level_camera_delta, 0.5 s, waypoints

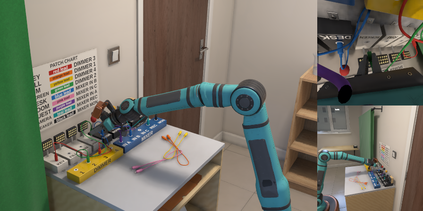R -297 861 1588, -81 57 10, -13 0 -99, 12. Camera 949, 1 41 91, 100 -2 0

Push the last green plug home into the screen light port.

R498514501500500501489
